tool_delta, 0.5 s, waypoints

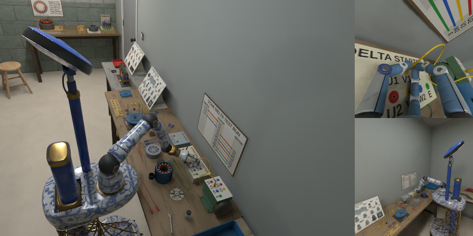R 288 1211 1142, 94 28 -19, -13 -23 -96, 5, tips 0 -13 145, 6 7 144, -5 7 144. Base. Camera 1302, 7 59 80, 99 -11 0

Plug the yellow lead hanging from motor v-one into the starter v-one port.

R506502501519425495504t500498499i503501500m498502499 B500500500
